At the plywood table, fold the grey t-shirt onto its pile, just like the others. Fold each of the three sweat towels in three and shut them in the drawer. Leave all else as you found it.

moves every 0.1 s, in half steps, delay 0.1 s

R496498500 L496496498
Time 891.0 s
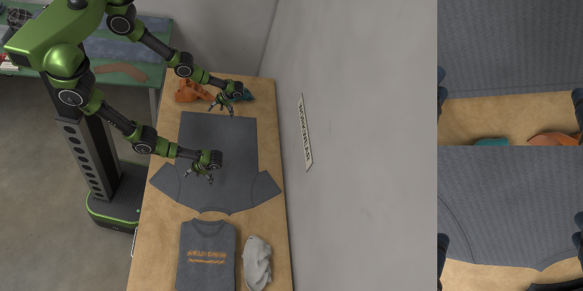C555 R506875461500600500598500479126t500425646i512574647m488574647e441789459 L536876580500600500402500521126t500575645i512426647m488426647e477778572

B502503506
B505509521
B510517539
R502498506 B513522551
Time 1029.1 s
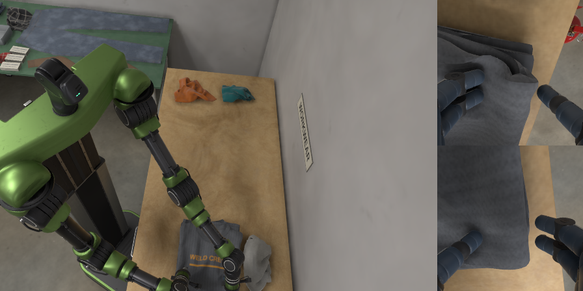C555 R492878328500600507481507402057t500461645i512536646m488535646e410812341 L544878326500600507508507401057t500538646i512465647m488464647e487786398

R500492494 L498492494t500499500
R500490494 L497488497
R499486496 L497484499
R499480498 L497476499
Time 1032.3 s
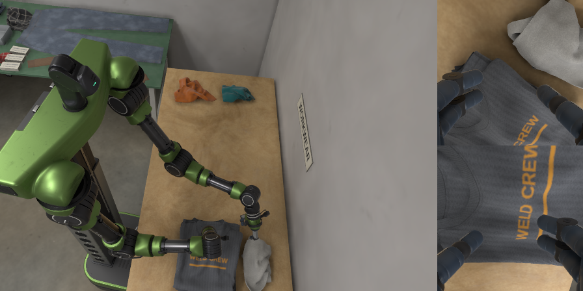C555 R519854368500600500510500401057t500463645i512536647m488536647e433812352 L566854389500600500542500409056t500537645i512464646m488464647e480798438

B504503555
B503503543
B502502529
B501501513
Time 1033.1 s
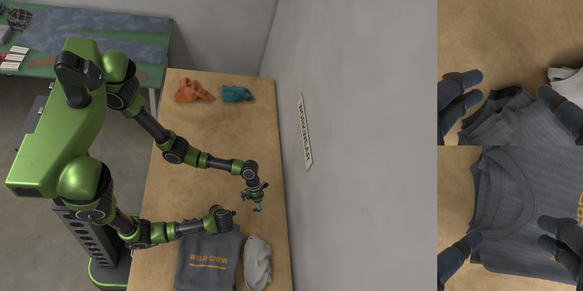C555 R526854389500600500526500403057t500463645i512536647m488536647e446812361 L570854417500600500556500417056t500537645i512464646m488464647e476798454

hold
R501496496500502500500t500503500i500497500m500497500 L498498500t500497500i500503500m500504500
R504494488t500505500i500496500m500496500 L498496498498502500500t500495500i500505500m500505500
R510488471502506500500t500503500i500497500m500497500 L497494493496504499500t500495500m500505500
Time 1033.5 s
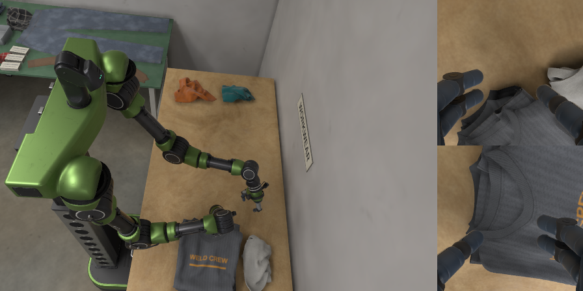C555 R526854388500600500526500403054t500464645i512535647m488535647e446812361 L570854417500600500556500417053t500536646i512465646m488466647e476798454

R516484458504510501500t500506499i500495499m500495499 L498492490494504499500t500499500i500501500m500501500
R525478443504516499500t500499500i500499500m500499500 L498490486492506499500t500494499i500504500m500505499
R530474434506518499500t500499500m500501500 L498488484490508500500t500499500i500502500m500502500
R535474428506520499500 L499486482490508500500t500495499i500503499m500504499
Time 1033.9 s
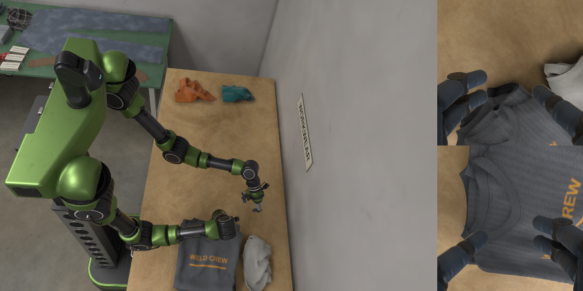C555 R529851381500600502520502402047t500467645i512532646m488531646e447812359 L570853415500600497554497416044t500530645i512469646m488470646e476798454

R537474427506520501500i500501500 L497486481490508500500t500501500i500501500m500499500
R540476425506520501500 L497488481490508499500m500499500
R539476427506520501500 L497488481490510499500
R539478427506522501500 L497486481488508498500
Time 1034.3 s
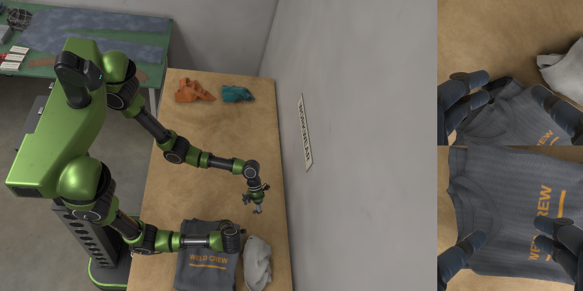C555 R536847370500600506509506401050t500466645i512533646m488533646e452811356 L570851412500600491550492414043t500530645i512470646m488471646e477797454

R541482427504522501500 L499486482488508500500
R543484428504522501500 L499486482488508500500
R543488430504522501500 L499486482490508499500
R545490430506522501500 L499486482490510499500
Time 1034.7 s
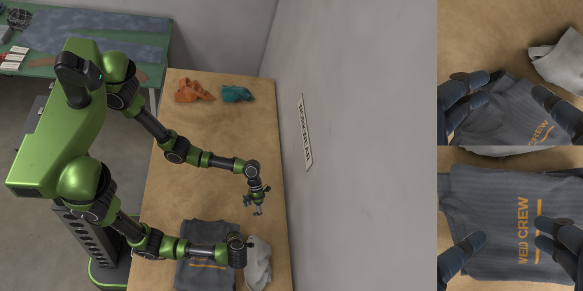C555 R543844358500600509496509400050t500466645i512533646m488533646e458808351 L570849409500599485546487412043t500531645i512470646m488470646e478797454

R545492430506522501500 L497486481490508499500
R545492430506522501500 L499486482488508498500
R547492430506524499500 L497486481488508498500
R549494433506524499500 L498486484488508498500
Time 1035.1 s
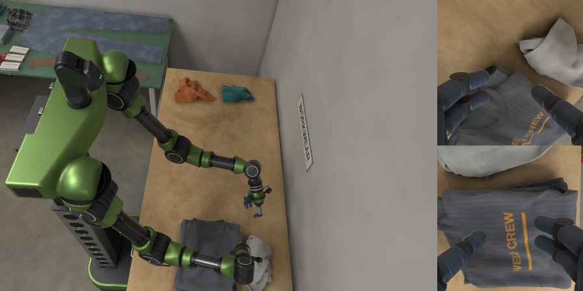C555 R551844346500599513484512402050t500466645i512533646m488533646e464805346 L570847405500598479541481411043t500531645i512470646m488470646e478796454

R549494433506524499500 L496488483490510499500
R551494433507524497500 L496488483490508499500
R553494433507526497500 L496488483490508499500
R552496435507526497500 L499486482488508498500
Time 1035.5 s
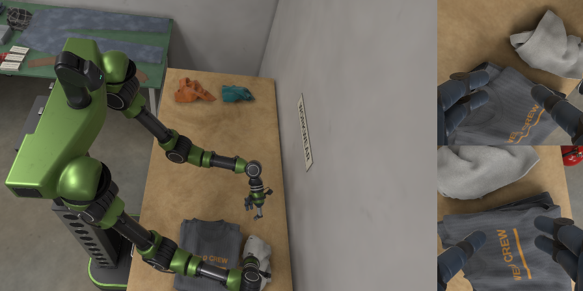C555 R559843335503599516471517406050t500466645i512533646m488533646e471800340 L570845402500597474537476410043t500531645i512470646m488470646e479795454

R552496437507526497500 L499486482488508496500
R549496443505524497500 L498488484490508497500
R544496450505520497500 L498490488490506497500
R534496463503516496500 L497492491492506499500
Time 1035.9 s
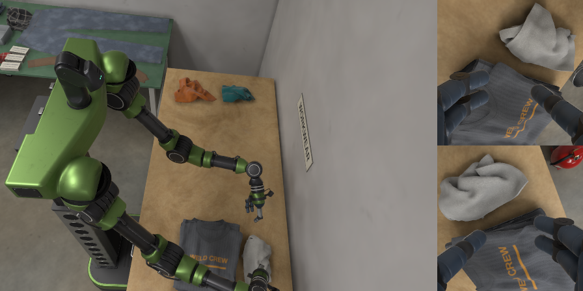C555 R568843325506598520458520411050t500466645i512533646m488533646e477794334 L570843399500595469532470410043t500531645i512470646m488470646e480795453

R522496473503510496500 L497492493
hold
hold
hold
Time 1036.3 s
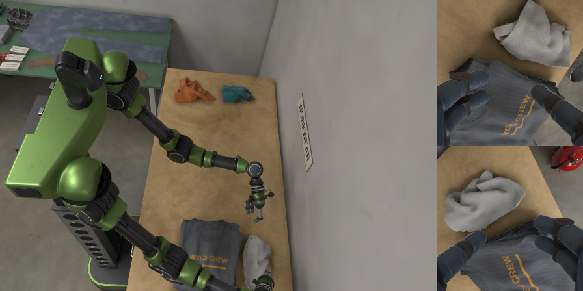C555 R572842321509597521454523414050t500466645i512533646m488533646e480790330 L570843397499594466530468410043t500531645i512470646m488470646e481794453

R498498502
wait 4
R497496506 L497498506
hold
hold
hold
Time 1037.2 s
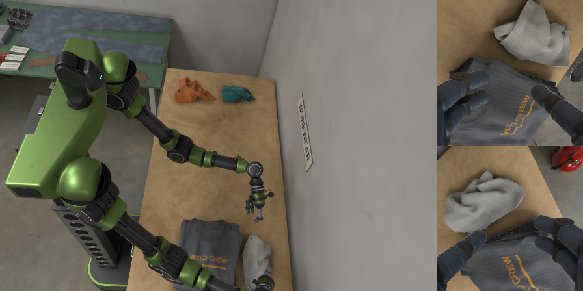C555 R572842321509597521454523414050t500466645i512533646m488533646e480790330 L570842397499594466530468410043t500531645i512470646m488470646e481794453

R497498504
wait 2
R498502502 L498502502
R498512502e504510499 L498512502e506510499
R498528502e504526499 L498528502e506526499
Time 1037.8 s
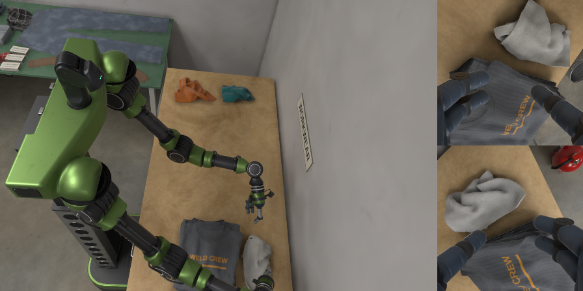C555 R572843321509597521454522414050t500466645i512533646m488533646e480790330 L570843398499594466530468410043t500531645i512470646m488470646e481794453

R498546502500502500500e504544499 L498546502e504542499
R498560502e504550499 L500560502e506550499
R497566504e504552499 L500566502e506552499
R497562504e504552499 L498564502e504552499
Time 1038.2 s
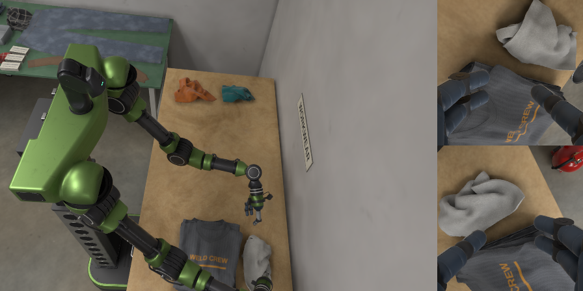C555 R572851321509597521453523415050t500466645i512533646m488533646e480796330 L570851397499594466530468410043t500531645i512470646m488470646e481800453

R497554504e504550499 L497556504e504552501
R498550502e504550499 L495552503e504552501
R498550502e506550499 L497552504e504552499
R498552502e506552499 L498554502e504552499
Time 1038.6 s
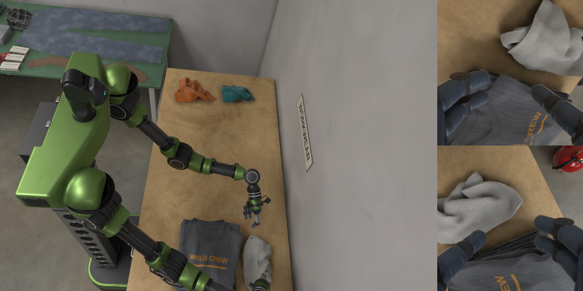C555 R572860321509597521453523415050t500466645i512533646m488533646e480805330 L570860398499594466530468410043t500531645i512470646m488470646e481809453

R498554502e504552499 L498554502e504554499
R498550502e504552499 L498550502e504554499
R498538502e504550499 L498538502e504552499
R498522502 L498524502
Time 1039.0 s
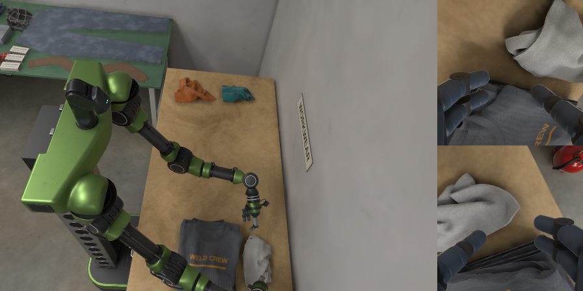C555 R573869321509597521453523415050t500466645i512533646m488533646e480814330 L570869398499594466530468410043t500531645i512470646m488470646e481818453

L498508502
hold
R495498503
hold
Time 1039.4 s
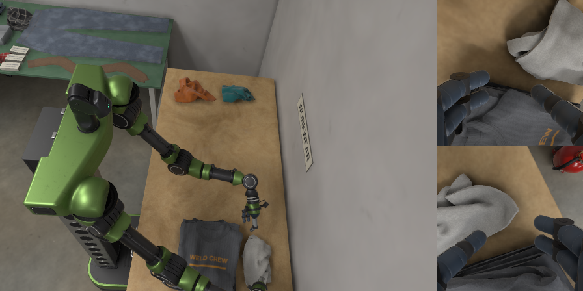C555 R573871321509597521453523415050t500466645i512533646m488533646e480819330 L570871398499594466530468410043t500531645i512470646m488470646e481823453

hold
hold
R498504502
R497512504502500498500
R499524506505500495500
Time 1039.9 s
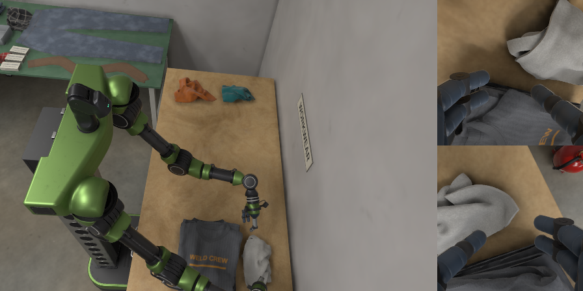C555 R572872321509597521453523415050t500466645i512533646m488533646e480819330 L570871397499594466530468410043t500531645i512470646m488470646e481823453

R499536506509500493500
R499544508509500491500
R497546508509500491500
R497544508507500493500
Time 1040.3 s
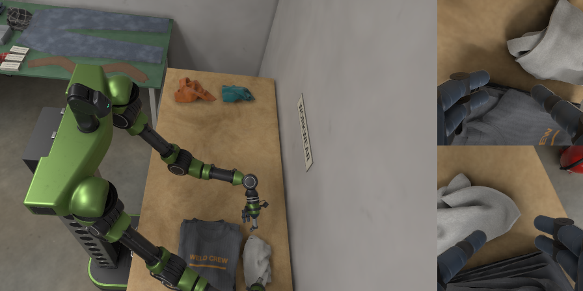C555 R573877322512596525454528416050t500466645i512533646m488533646e480819330 L570871397499594466530468410043t500531645i512470646m488470646e481823453

R497542508507500493500
R499540508
R497540508505500495500
R497538506
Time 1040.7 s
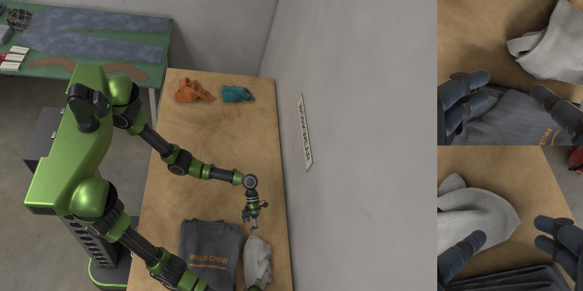C555 R573885323515595529455533417050t500466645i512533646m488533646e480818329 L570871398499594466530468410043t500531645i512470646m488470646e481823453

R497534506503500496500
R497528506
R499520508
R498514512
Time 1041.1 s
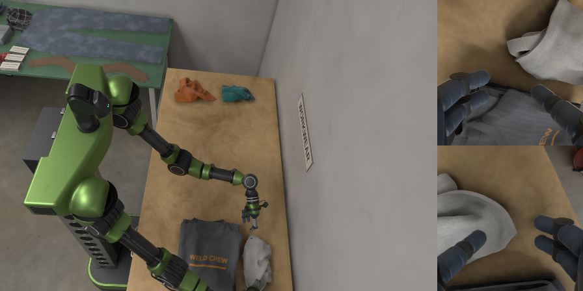C555 R573891324517594530456535417050t500466645i512533646m488533646e481817328 L570871397499594466530468410043t500531645i512470646m488470646e481823453

R502510514
R503508519
R505504519
R504500517
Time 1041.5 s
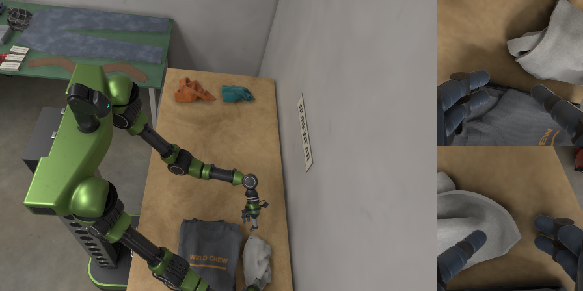C555 R574893326517594530456535417050t500466645i512533646m488533646e482816328 L570871398499594466530468410043t500531645i512470646m488470646e481823453

R502498512
hold
hold
hold
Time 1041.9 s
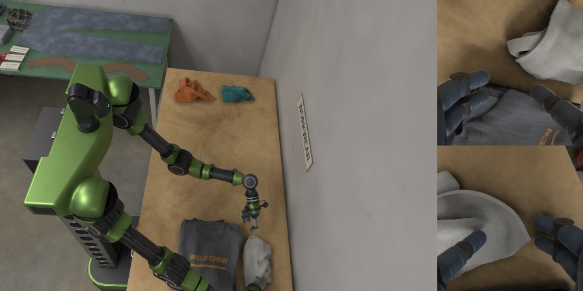C555 R574893327517594530456535417050t500466645i512533646m488533646e483815329 L570871397499594466530468410043t500531645i512470646m488470646e481823453

hold
R497496504t500505500i500495500m500495500
hold
Rt500505500i500495500
Rt500505500i500495500m500495500
Rt500505500i500495500m500495500
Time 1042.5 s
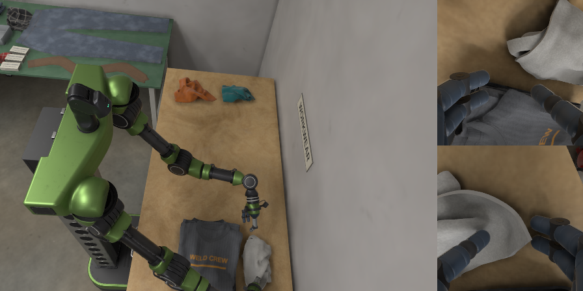C555 R574893327517594530456535417041t500471645i512529646m488529646e483815329 L570871398499594466530468410043t500531645i512470646m488470646e481823453

Rt500505500i500495500m500495500
Rt500505500i500495500m500495500
Rt500505500i500495500m500496500
Rt500505500i500495500m500496500
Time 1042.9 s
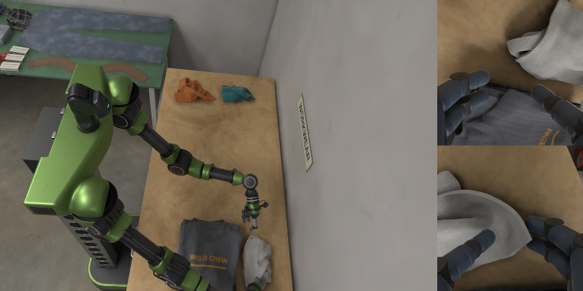C555 R574893327517594530456535417030t500476645i512523646m488523646e483815329 L570871398499594466530468410043t500531645i512470646m488470646e481823453

Rt500505500i500495500m500496500
Rt500505500i500495500m500496500
Rt500505500i500495500m500496500
Rt500505500i500495500m500496500
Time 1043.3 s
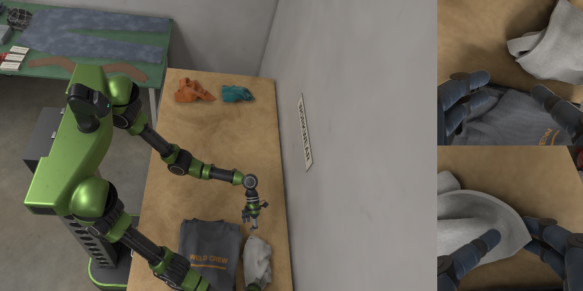C555 R574893327517594530456535417019t500482645i512517646m488519646e483815329 L570871398499594466530468410043t500531645i512470646m488470646e481823453

Rt500505500i500495500m500496500
Rt500505500i500495500m500496500
Rt500505500i500495500m500495500
Rt500505500i500495500m500495500
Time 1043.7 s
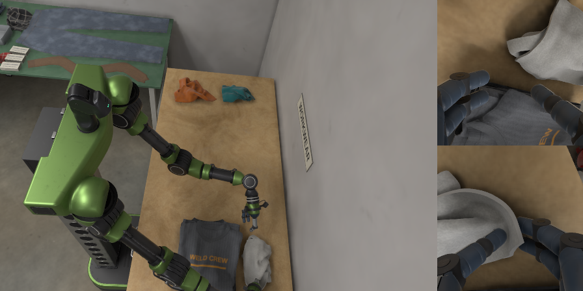C555 R574893327517594530456535417007t500488645i512512647m488514646e483815329 L570871398499594466530468410043t500531645i512470646m488470646e481823453

Rt500505500i500495500m500495500
Rt500505500i500495500m500495500
Rt500505500i500494500m500495500
Rt500506499i500493499m500495500
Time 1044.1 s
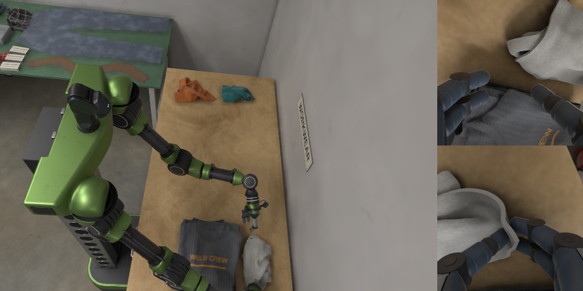C555 R574893327517594530456535417000t500493646i512508648m488509647e483815329 L570871398499594466530468410043t500531645i512470646m488470646e481823453

Rt500502499i500492499m500494500
Ri500496498m500493499
Rt500505498i500495498m500497499
Rt500516493i500488494m500490495
Rt500526486i500480490m500482490
Rt500532479i500474485m500476486
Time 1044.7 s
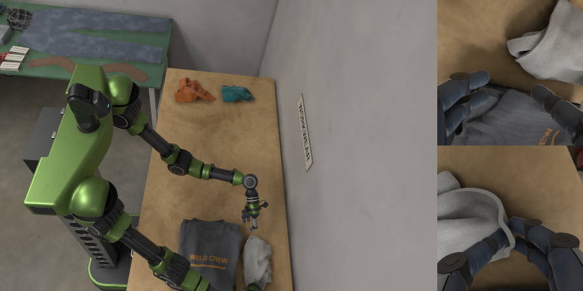C555 R574893327517594530456535417000t500493647i512505648m488506648e483815329 L570871398499594466530468410043t500531645i512470646m488470646e481823453

Rt500531480
Rm500477487
R497498504
hold
hold
R499496504
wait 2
R497496504
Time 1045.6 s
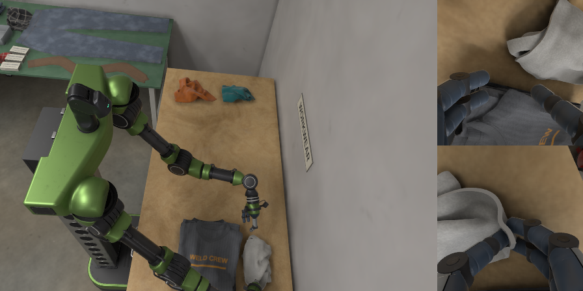C555 R575893328517594530456535417000t500494646i512505648m488506647e483815329 L570871398499594466530468410043t500531645i512470646m488470646e481823453

hold
hold
R497498506
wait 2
R497496504
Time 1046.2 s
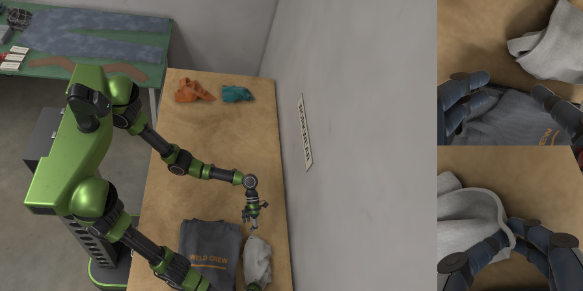C555 R575893328517594530456535417000t500494646i512505648m488506647e484815329 L570871398499594466530468410043t500531645i512470646m488470646e481823453

hold
R497496504
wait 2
R499492504 L497498506
R499486506 L497494508
R501476508496502499500 L494492513500498498500
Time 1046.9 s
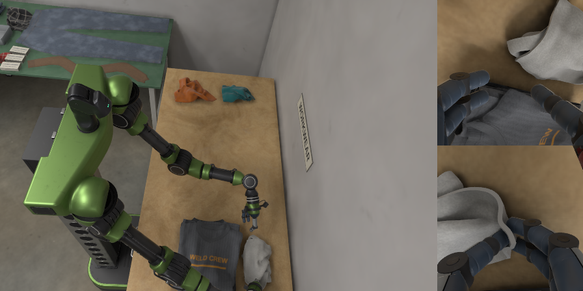C555 R575893328517594530456535417000t500494646i512505648m488506647e484815330 L570871398499594466530468410043t500531645i512470646m488470646e481823453

R502466510494502499500 L493486519
R506452515490504497500 L490482527499496496500
R507440519490504497500 L489478533499496496500
R509432522488506496500 L486478538499494494500
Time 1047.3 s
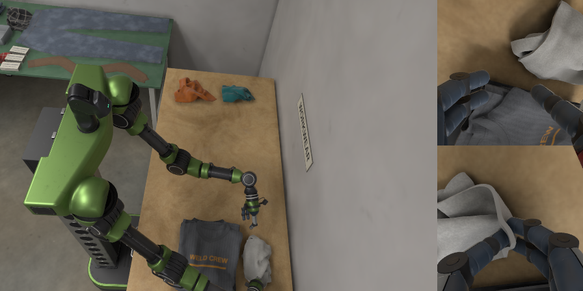C555 R576888330518595527455532417000t500494646i512505648m488506647e481819332 L569869401501594466531467411043t500531645i512470646m488470646e479824455

R511426524490506497500 L486476540501494494500
R509424524492506497500 L485476542501494496500
R509424524494506497500 L485476542501494496500
R509424524494506497500 L484478542499494496500
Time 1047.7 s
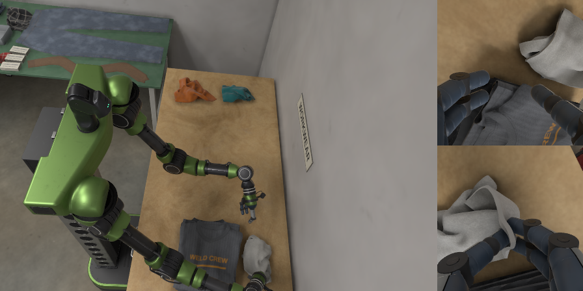C555 R578876333521596521453529417000t500494646i512505648m488506647e477823336 L568866407505594466533466412043t500531645i512470646m488470646e475828458

R509424522495508495500 L484478542499492494500
R509424522497510495500 L482480542499492494500
R509424524499510494500 L482480542499492494500
R508424526499510494500 L480480541499494496500
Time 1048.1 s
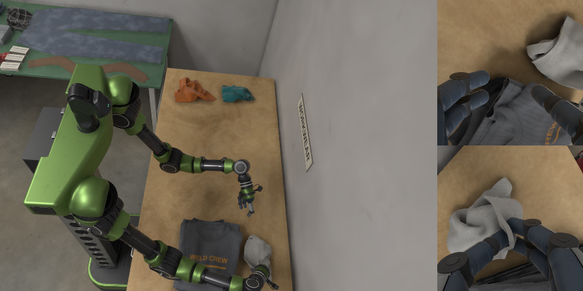C555 R580864336524596518450528418000t500494646i512505648m488506647e476825339 L565862413510593466536465414043t500531645i512470646m488470646e470831460

R507424523499510494500 L482480542499494496500
R507424523499512494500 L480482541499494496500
R507424523499512494500 L480482541499492494500
R504424525501512492500 L478482541499492494500
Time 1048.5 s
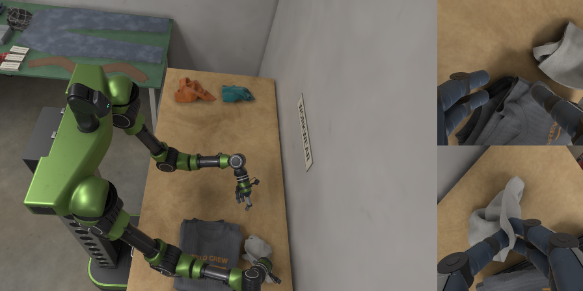C555 R581852340528595516446529421000t500494646i512505647m488506647e475825341 L563859420513593465538463415043t500531645i512470646m488470646e465834463

R502424525501512492500 L478482541499492494500
R500426524501512492500 L478482541499492494500
R500426526501512492500 L478484541499492494500
R498426526499510492500 L478484541499492496500
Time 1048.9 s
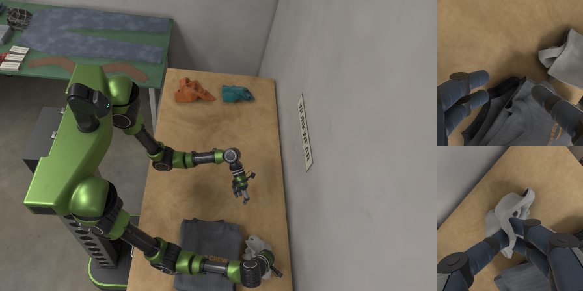C555 R582841344533593514442532425000t500494646i512505647m488506647e476826343 L559857426518592466541461417043t500531645i512470646m488470646e460837465

R496426526500510490500 L478484541499492496500
R496426526500510490500 L476484541499492494500
R496426526501510490500 L474484541499492494500
R496426528501510490500 L473486542499492494500
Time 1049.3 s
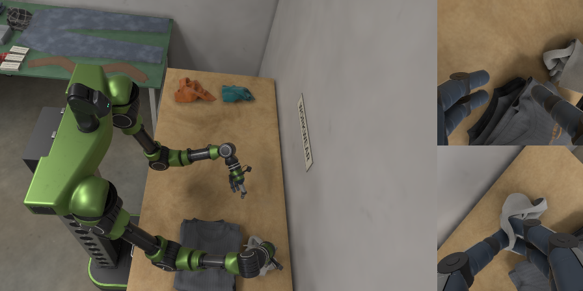C555 R582829348538592512439535429000t500494646i512504647m488506647e476826345 L556854433523591466543459419043t500531645i512470646m488470646e455839467

R496426526501512490500 L473486542497492493500
R496426528502512488500 L473488542497490493500
R494426527502512488500 L474488541497490493500
R492428527502510488500 L472490538499490494500
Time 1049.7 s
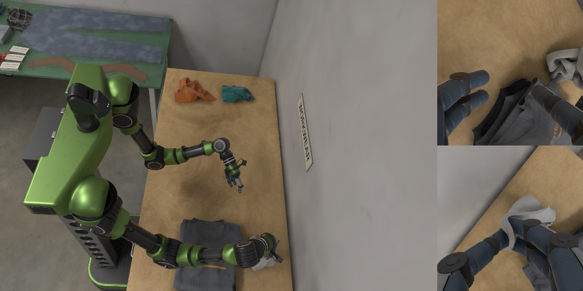C555 R582817352544589510437539433000t500494646i512504647m488506647e477825347 L552852440528590466545456422043t500531645i512470646m488470646e449841469

R492430527502510488500 L472490536499492496500
R492440523502508488500 L475492533499494496500
R493450519501506490500 L479492529499494496500
R494464513501504492500 L485494520
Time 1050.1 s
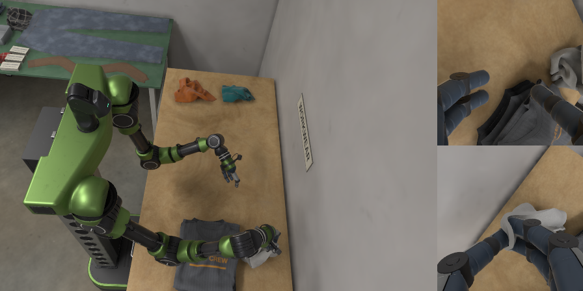C555 R581807356551586509436544437000t500494646i512504647m488506647e479824349 L548851445532589466548454425043t500531645i512470646m488470646e443842470

R497474510 L490496515498496498500
R497486506500502498500
R498492502
hold
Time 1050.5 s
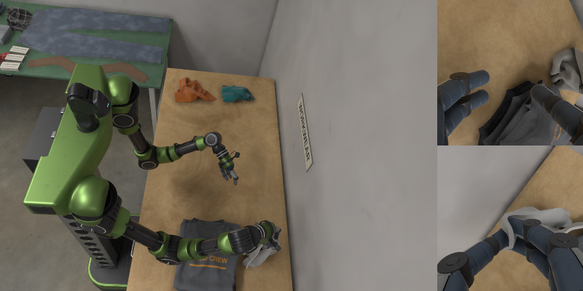C555 R581803357553585508437546438000t500494646i512504647m488506647e479824350 L547850448534588466548453426043t500531645i512470646m488470646e440843470

hold
hold
hold
hold
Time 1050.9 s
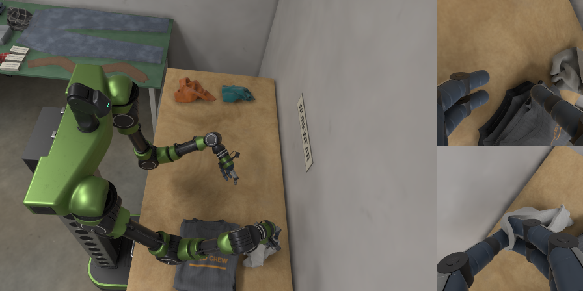C555 R581803357553585508436545438000t500494646i512504647m488506647e479824350 L547850448534588466549453426043t500531645i512470646m488470646e440843470

R496498497 L498498498
hold
hold
hold
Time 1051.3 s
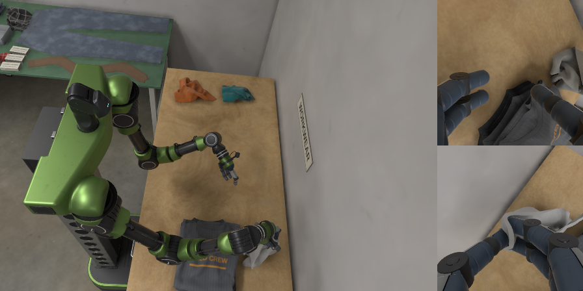C555 R581803357553585508436546438000t500494646i512504647m488506647e479824350 L547850448534588466549453426043t500531645i512470646m488470646e440843470

hold
hold
hold
hold
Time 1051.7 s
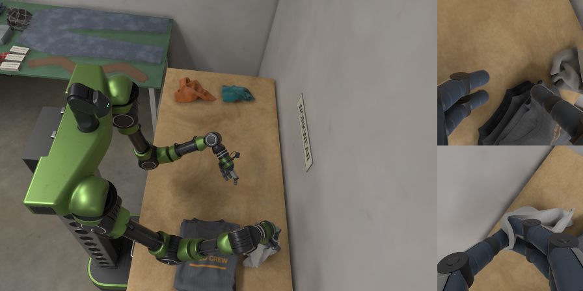C555 R581803357553585508436546438000t500494646i512504647m488506647e479824350 L547850447534588466549453426043t500531645i512470646m488470646e440843470

hold
hold
hold
hold
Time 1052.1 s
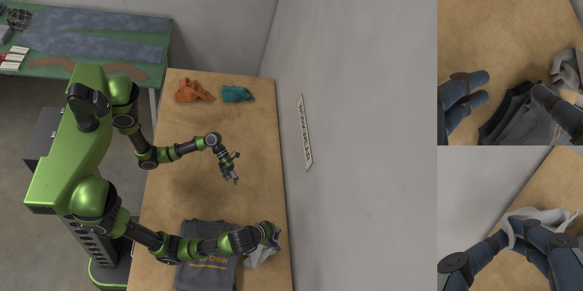C555 R581803357553585508436545438000t500494646i512504647m488506647e479824350 L547850447534588466549453426043t500531645i512470646m488470646e440843470

hold
hold
hold
hold
hold
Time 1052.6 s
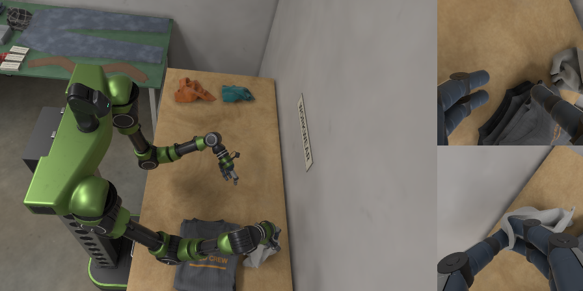C555 R581803357553585508436545438000t500494646i512504647m488506647e479824350 L547850447534588466549453426043t500531645i512470646m488470646e440843470

hold
hold
hold
hold
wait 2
